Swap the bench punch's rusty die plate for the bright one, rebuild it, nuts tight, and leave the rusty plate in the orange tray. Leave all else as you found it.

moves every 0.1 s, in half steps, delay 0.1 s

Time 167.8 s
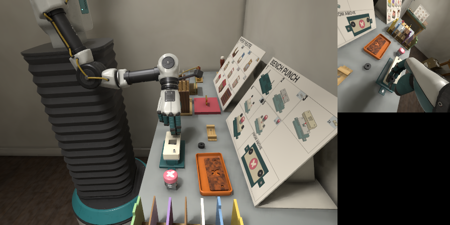C528 R499597402501600501475501403016t515531624i524563625m506562624r490543556l478542551e426553445

R500494500499560501500t501500500i500501500m500501500
R497496500500520500500t501498500i500503500m500502500
R497496500501490501500t501497500i500504500m500503500
R497496500501452501500
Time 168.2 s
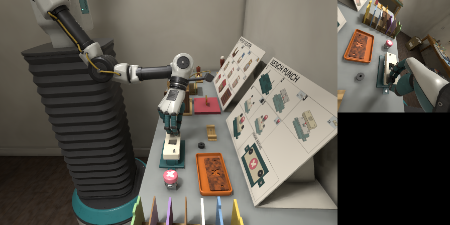C528 R499596402500600500453500411021t514529624i524565625m507564624r490543556l478542551e433550445

R499496501500416500500
R496498501500392500500
R496498501500386500500m500501500r500499502l500499501
R496498501501384499500t500499500r500496504l501497503
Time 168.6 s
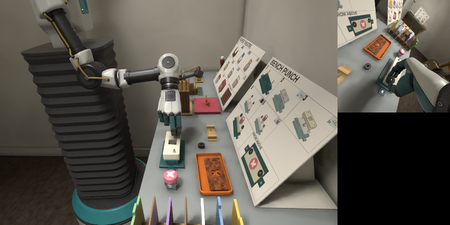C528 R499596402499600500516500401024t515527624i524567625m507566624r490543556l478542551e416556442

R497498503501384499500
R499496501500382497500r500498503l501499505
R499496501500382497500m500501500r500501504l500500504
R499496501501386499500t500499501m500501501r500501504l500500503
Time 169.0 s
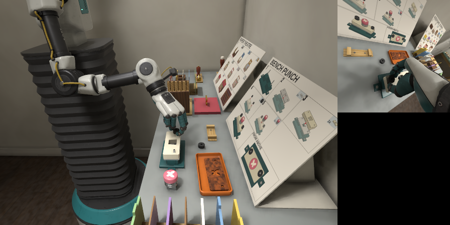C528 R498596401499600500582500442025t515527624i524567625m507567625r490540561l479540556e400556428

R500496503501392499500l501499503
R500496503501396499500r500500502l501499502
R500496503503398500500r500500502l500500502
R500496500503400500500r500500502
